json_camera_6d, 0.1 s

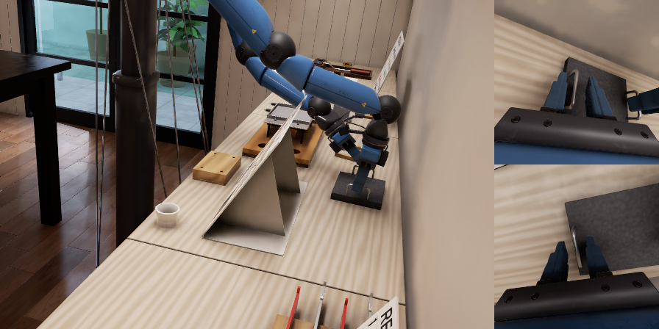R 306 56 1363, -23 88 42, 31 -34 89, 31. L 356 0 1500, 60 79 -16, -26 0 -97, 31. Base. Camera 603, 10 -92 -38
{"right": {"position": [0.306, 0.056, 1.363], "rotation": [-0.922, -0.334, 0.196, 0.312, -0.338, 0.888], "gripper": 0.031}, "left": {"position": [0.356, 0.000, 1.500], "rotation": [0.760, -0.617, -0.206, -0.259, 0.004, -0.966], "gripper": 0.031}, "base": [0.000, 0.000, 0.000]}

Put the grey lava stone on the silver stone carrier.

{"right": {"position": [0.306, 0.060, 1.364], "rotation": [-0.922, -0.332, 0.197, 0.312, -0.339, 0.888], "gripper": 0.031}, "left": {"position": [0.358, 0.004, 1.500], "rotation": [0.760, -0.616, -0.207, -0.259, 0.005, -0.966], "gripper": 0.031}, "base": [0.000, 0.000, 0.000]}
